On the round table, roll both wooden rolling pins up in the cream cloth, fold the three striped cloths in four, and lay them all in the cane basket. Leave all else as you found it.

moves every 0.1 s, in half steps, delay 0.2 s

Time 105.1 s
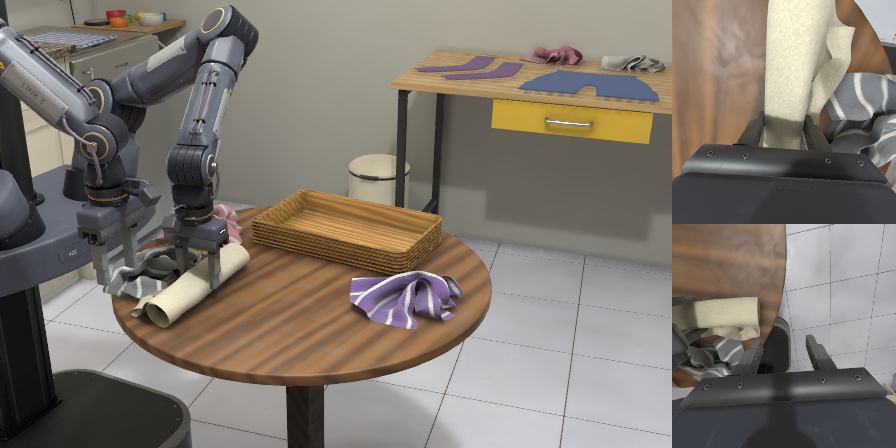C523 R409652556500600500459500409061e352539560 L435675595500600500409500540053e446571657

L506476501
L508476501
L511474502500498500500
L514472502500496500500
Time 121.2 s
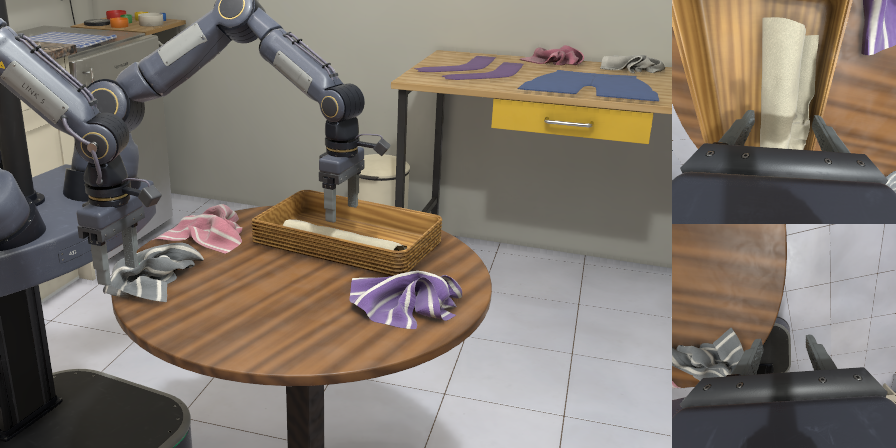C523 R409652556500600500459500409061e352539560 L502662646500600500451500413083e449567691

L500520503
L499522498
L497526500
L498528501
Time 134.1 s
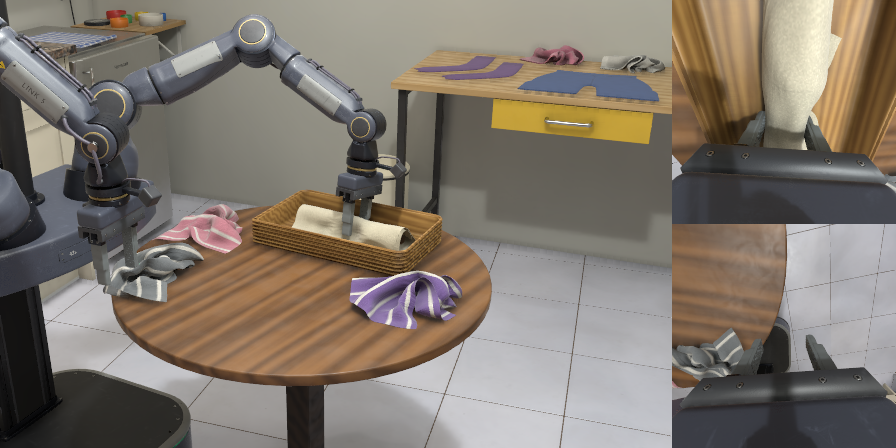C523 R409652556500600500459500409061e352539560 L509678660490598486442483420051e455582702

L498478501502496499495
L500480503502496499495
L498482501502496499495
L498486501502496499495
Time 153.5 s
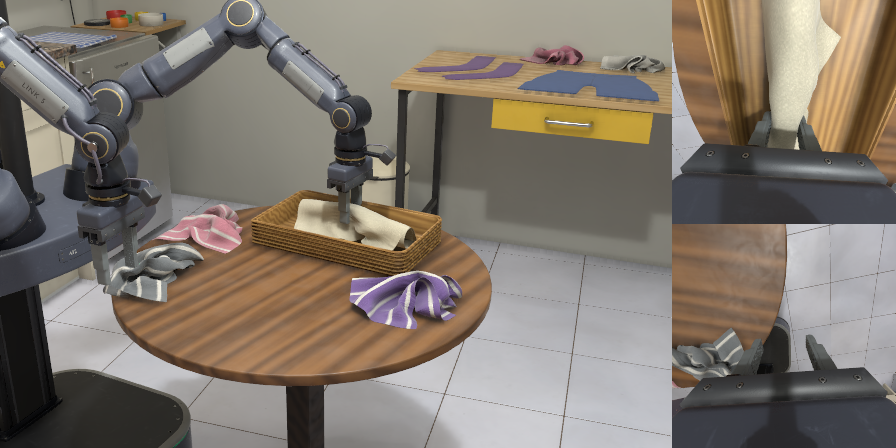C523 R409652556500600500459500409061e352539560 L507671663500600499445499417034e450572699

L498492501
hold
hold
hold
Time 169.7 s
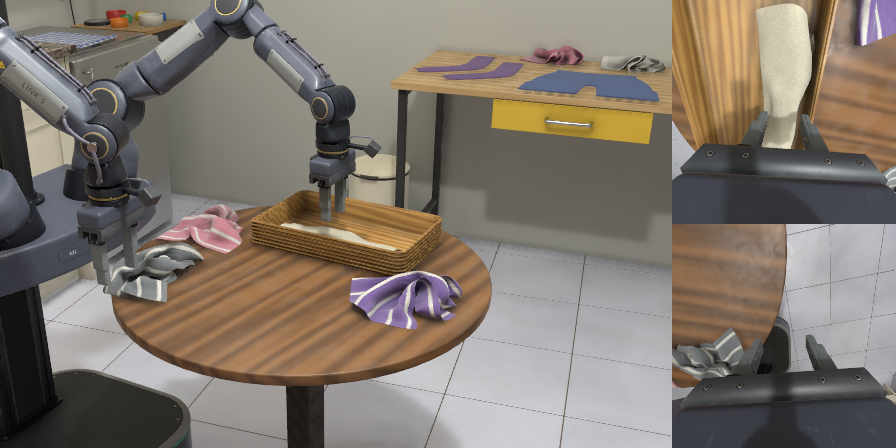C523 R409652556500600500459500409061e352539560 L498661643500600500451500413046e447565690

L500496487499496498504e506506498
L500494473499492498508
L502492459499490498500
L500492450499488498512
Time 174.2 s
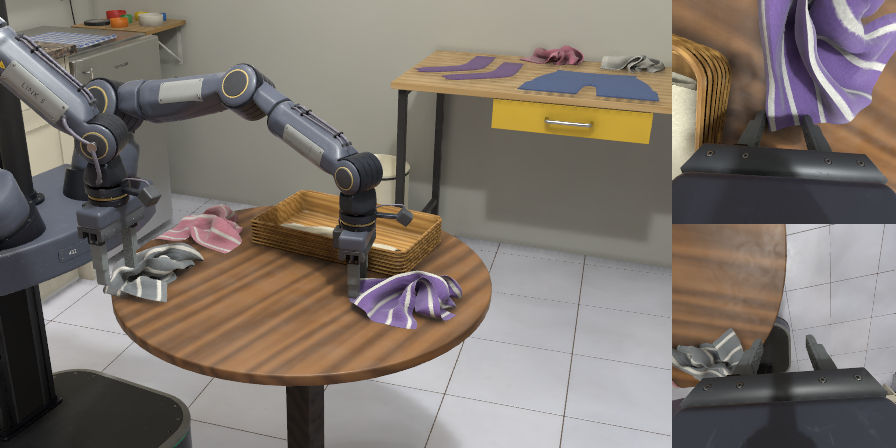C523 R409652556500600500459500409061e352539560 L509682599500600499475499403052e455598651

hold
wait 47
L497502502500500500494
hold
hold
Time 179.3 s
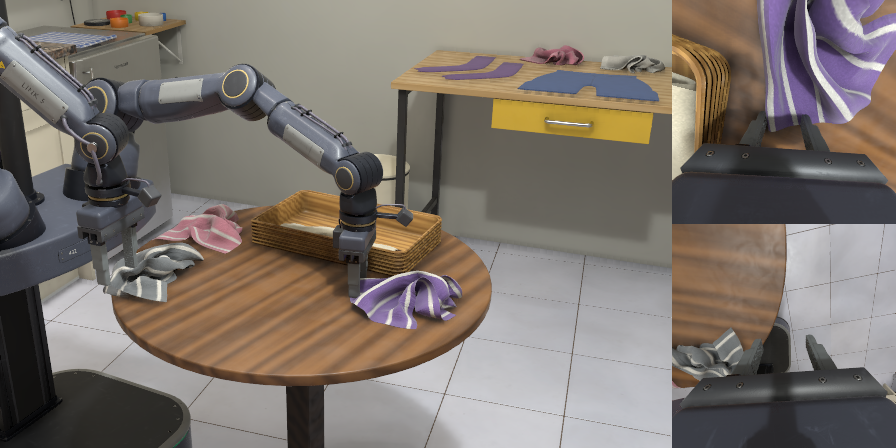C523 R409652556500600500459500409061e352539560 L509682599500600499475499403048e455598651

hold
hold
hold
L498502504503500500495
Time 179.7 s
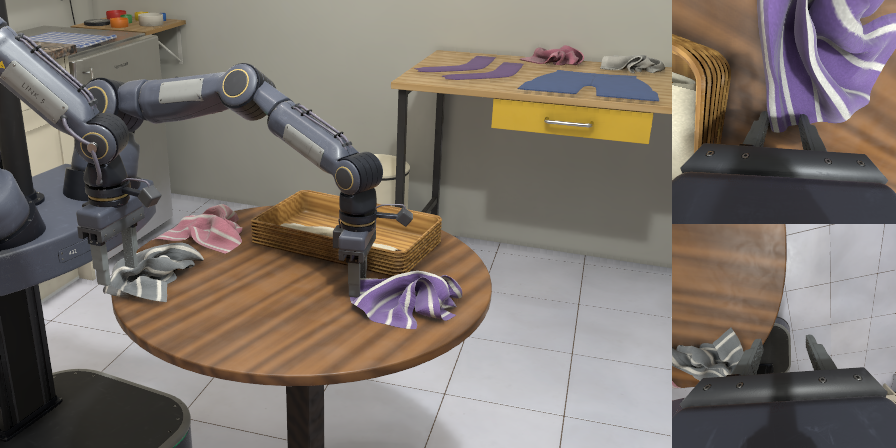C523 R409652556500600500459500409061e352539560 L509682599500600499475499403042e455598651

hold
hold
L497502502500500500500
L497502502500500500495
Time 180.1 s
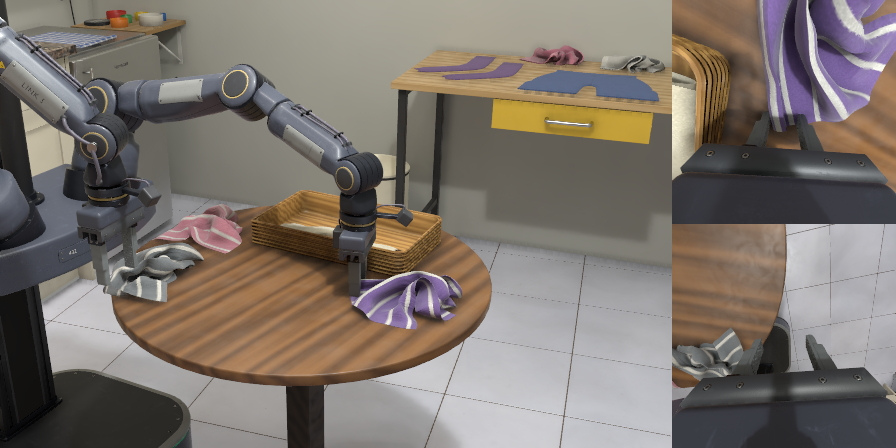C523 R409652556500600500459500409061e352539560 L509681599500600500476500403037e455598651

hold
hold
L500502503500500500495
hold
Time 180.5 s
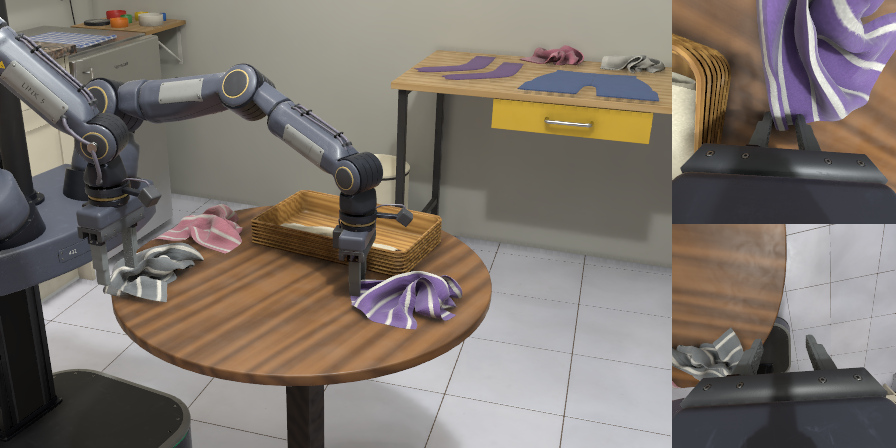C523 R409652556500600500459500409061e352539560 L509682599500600499476499403032e455598651

hold
L497502502
L497502502502500499495
hold
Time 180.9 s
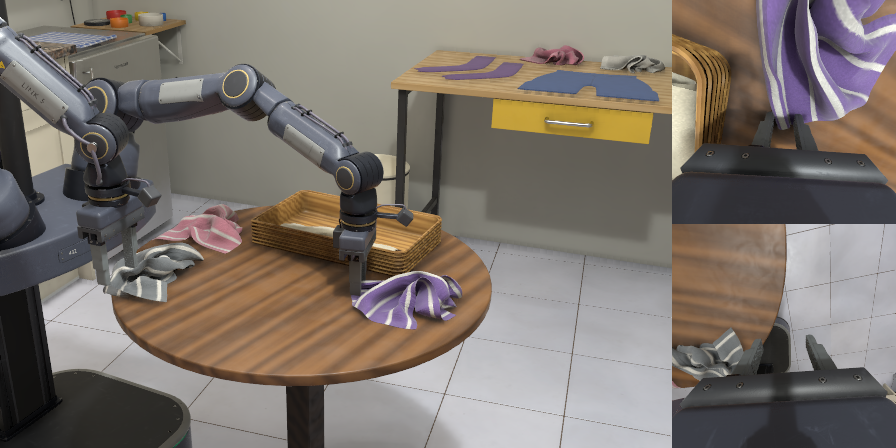C523 R409652556500600500459500409061e352539560 L509682599500600499476499403028e455598651

hold
hold
L498502504501500502495
hold
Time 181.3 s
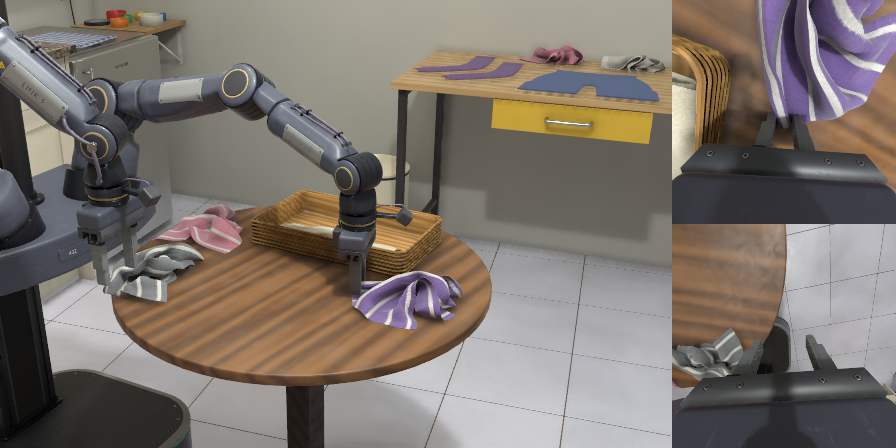C523 R409652556500600500459500409061e352539560 L509681599500600499476499403023e455598651

hold
hold
L497502502500500500495
hold
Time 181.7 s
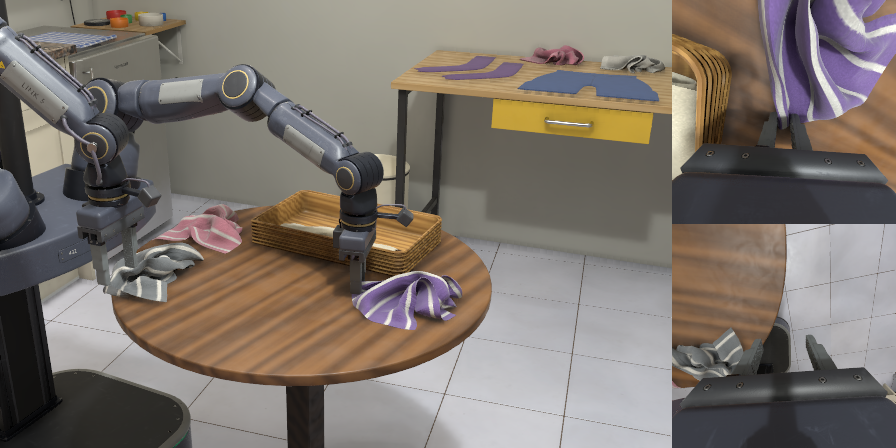C523 R409652556500600500459500409061e352539560 L509681599500600499476499403018e455598651

hold
hold
L498502501500500500493
L498502501500500500493
L498502501500500500495
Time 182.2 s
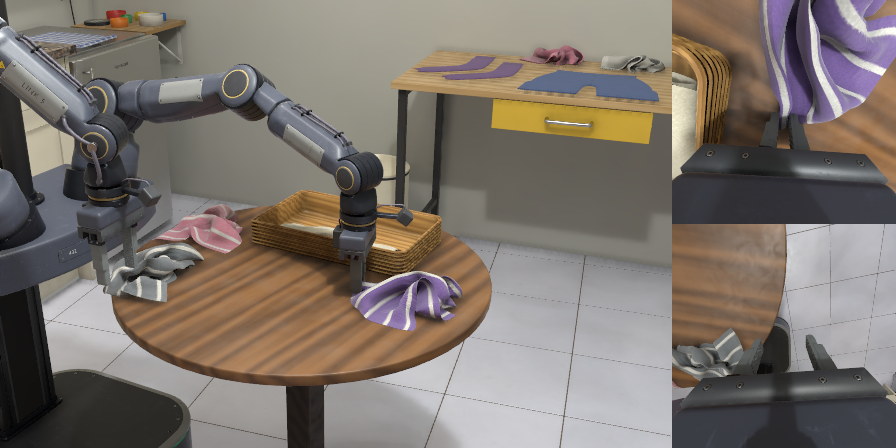C523 R409652556500600500459500409061e352539560 L509681600500600499476499403013e455598651

hold
hold
hold
hold
L496502501
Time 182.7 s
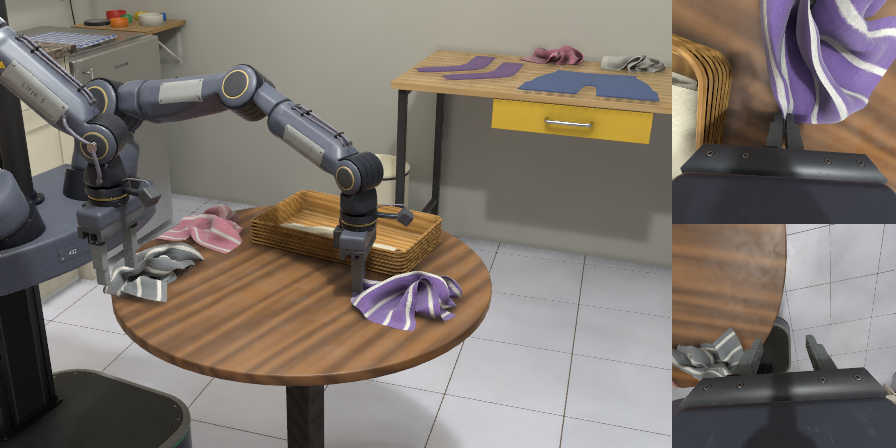C523 R409652556500600500459500409061e352539560 L510681600500600499476499403003e455598651

hold
hold
hold
L494498502
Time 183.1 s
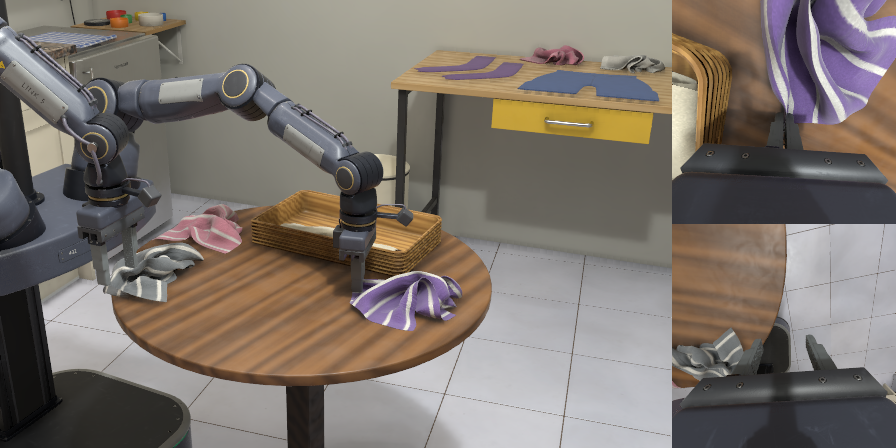C523 R409652556500600500459500409061e352539560 L509681600500600499476499403002e455598651

L488492504500498500500
L484486505
L484482505500498500500e501482514
L481480504500498500500
L479482506
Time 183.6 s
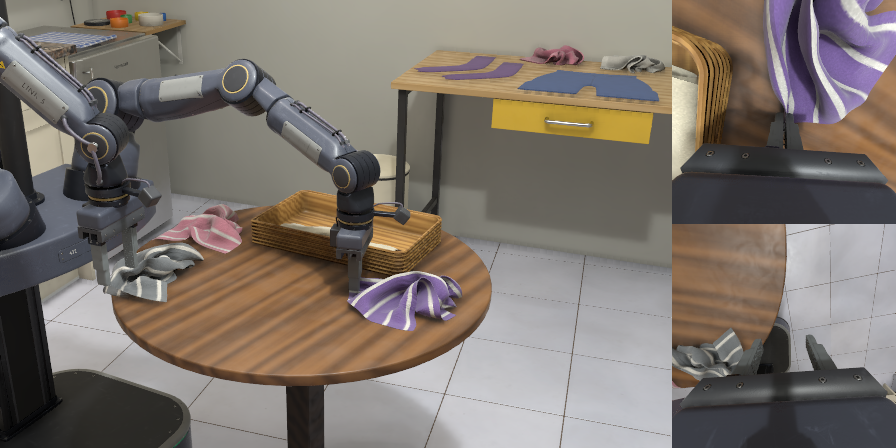C523 R409652556500600500459500409061e352539560 L508680600500600499477499403002e455595652

L479484506500498500500
L478490507500496500500
L475494506500496500500
L472496506500496500500
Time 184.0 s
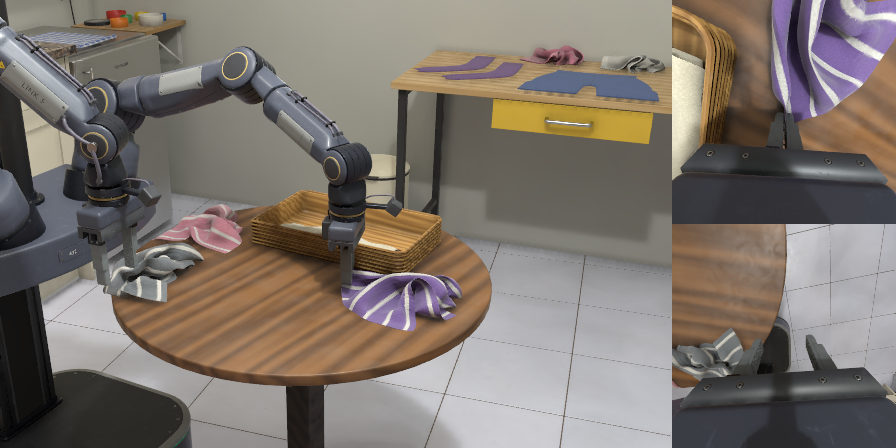C523 R409652556500600500459500409061e352539560 L504677601500600500478500402002e455590655

L470498507500494500500
L466498508500492500500
L462498509500492500500
L460498510500492500500
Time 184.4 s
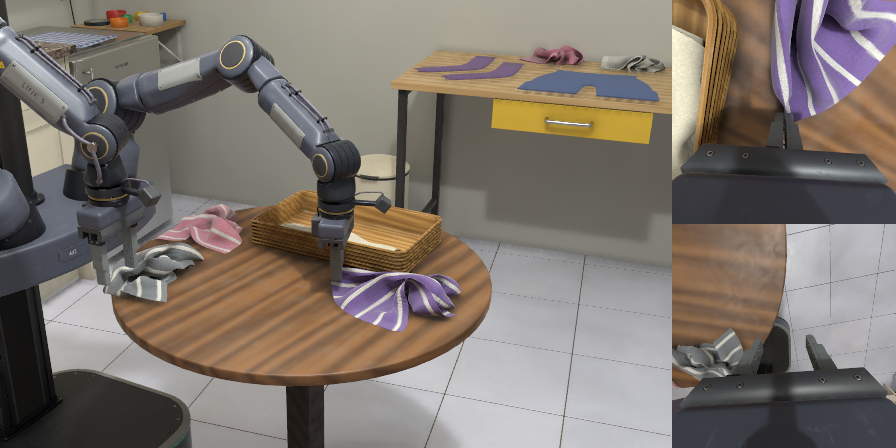C523 R409652556500600500459500409061e352539560 L499677602500600500481500402002e454585658

L457498512500492500500
L454500512498490501500
R501500502500498500500 L452500509498490501500
R504500499 L452498509500490500500
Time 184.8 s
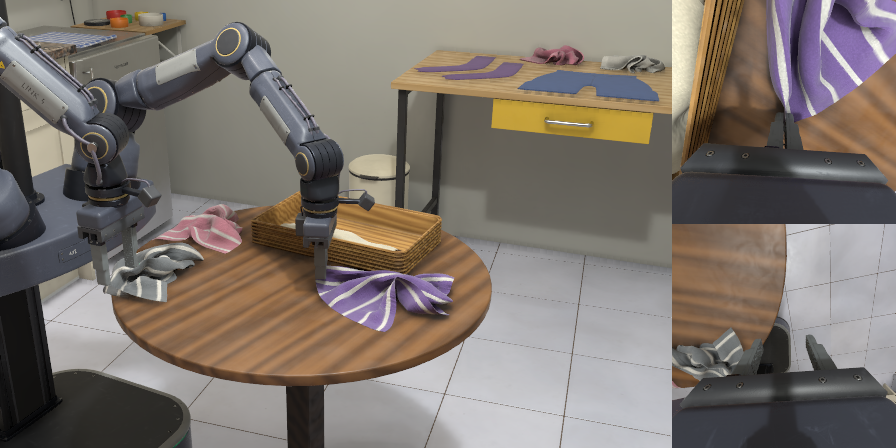C523 R409652556500600500459500409061e352539560 L491676604501600500487500401002e452579660

R510500497500494500500 L451498512501490502500
R516500495500492500500 L450498513501488502500e489478508
R522500493500490500500 L448498511500488500500e489478508
R527500492500488500500 L448498511500488500500
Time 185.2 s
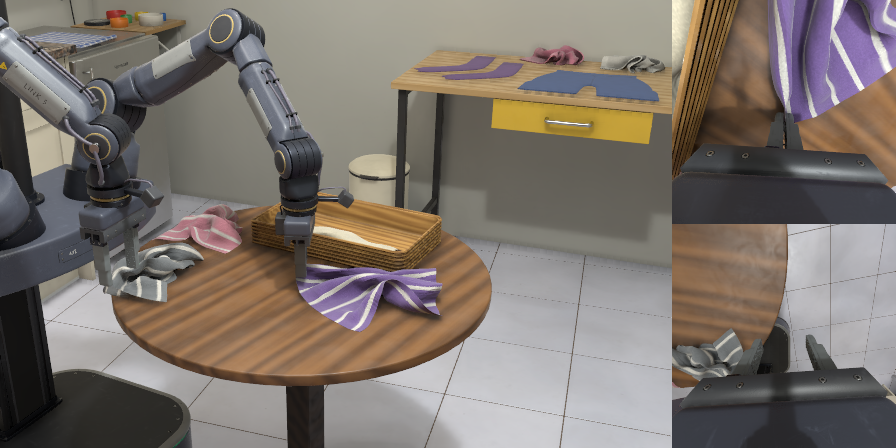C523 R410652556500600500461500408061e353539560 L481677606500600500494500400002e449572662

R531500492499484498500 L450498510500488500500
R534502489499484498500 L448500511500488500500
R536502488500482500500 L450498513500488500500
R537502490500482500500 L453498510500490500500
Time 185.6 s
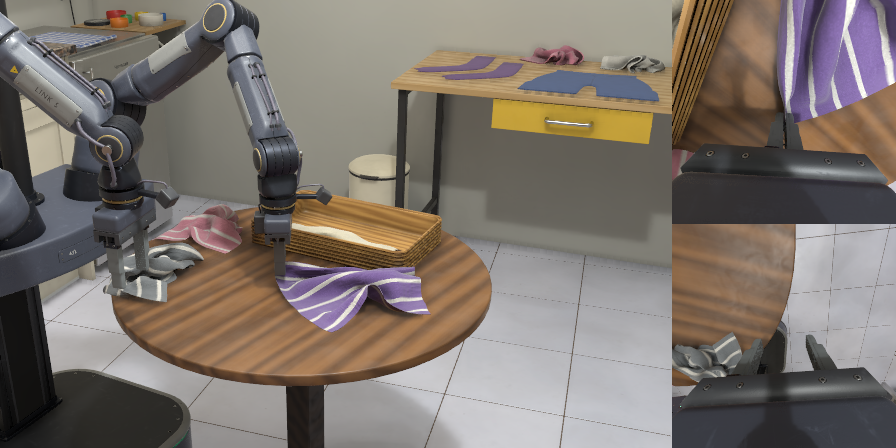C523 R416652554500600500470500405061e357541558 L471676608500600500503500400002e446567663

R540502490500482500500 L454498509500490500500
R537502490500482500500 L454500509501490502500
R536502488499482498500 L458498511501490502500
R536502488499482498500 L460498510498490501500
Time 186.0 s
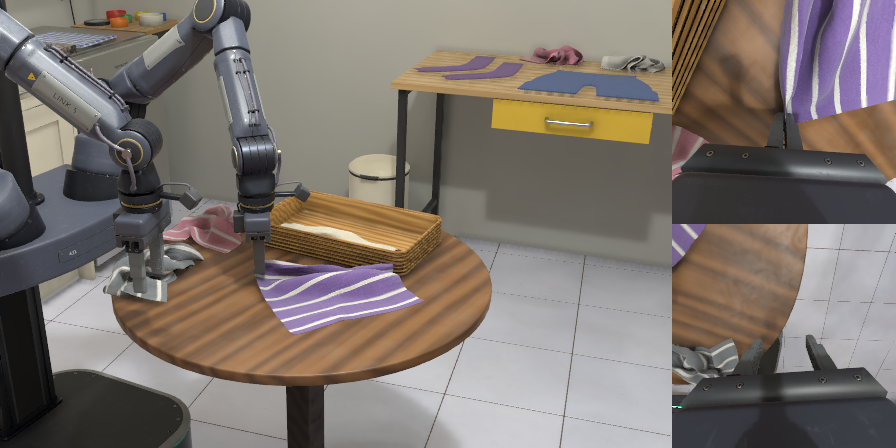C523 R424653552500600500482500402061e363545556 L461676610500600500510500401002e442562662

R536502491500484500500 L463498508500492500500
R533502490500484500500 L466500508500492500500
R527502492499486498500 L470500507500494500500
R524500492499488498500 L475498506500494500500
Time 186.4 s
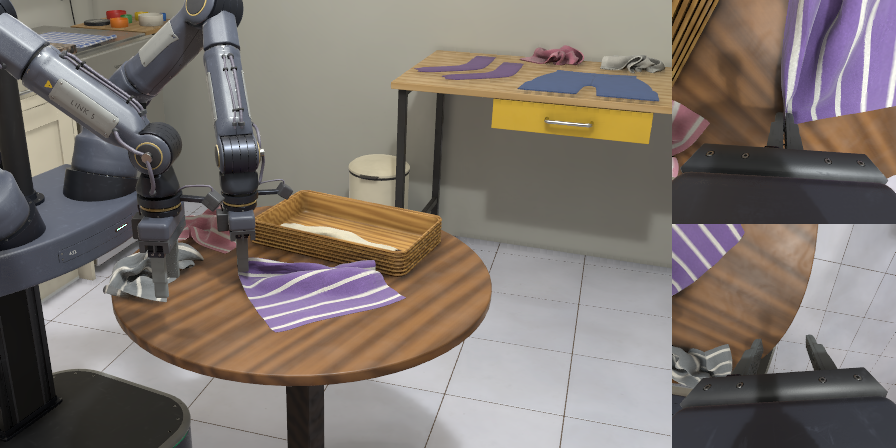C523 R431654549500600500495500400061e368549554 L453676612500600500517500402002e439559662

R519500496500490500500 L478498504500494500500
R515500496500494500500 L482498503
R507500500500496500500 L490500503
hold
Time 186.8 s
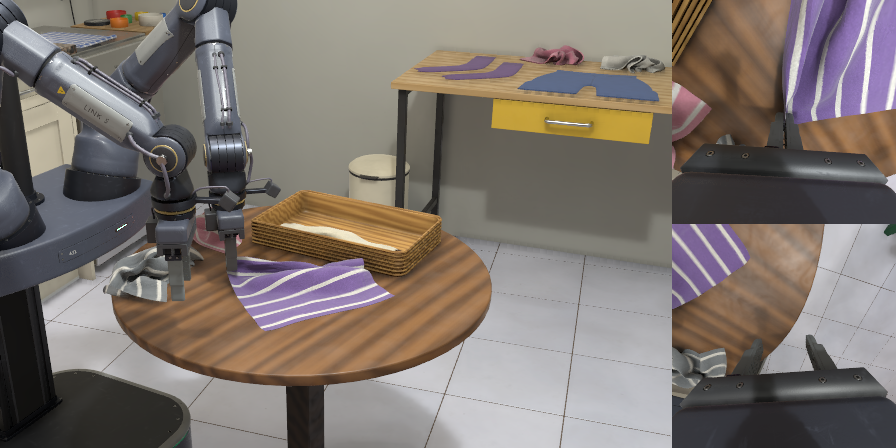C523 R437654547500600500504500400061e372551553 L448676613500600500522500402002e436557661

R498498501
L498498501
R500500503
R509504508499498498500
R518510517500492500500
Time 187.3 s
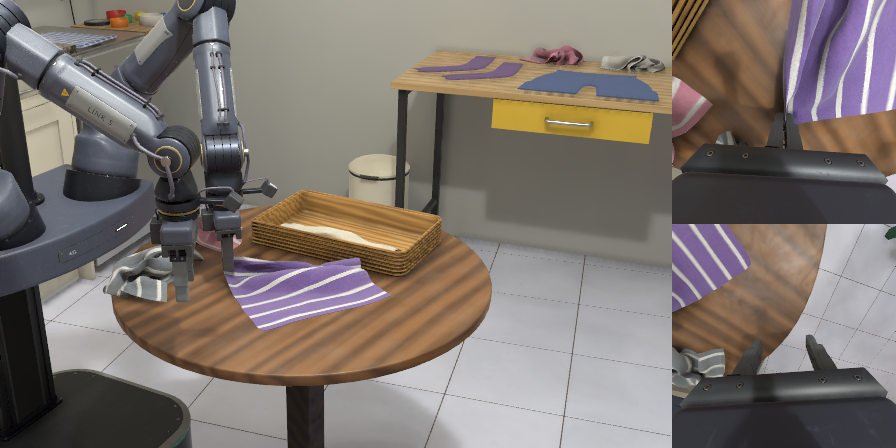C523 R438654547500600500505500400061e373552553 L446677613500600500522500403002e436556660

R529516526500488500500
R537522532500486500500
R543522538500486500500
R547524540500484500497
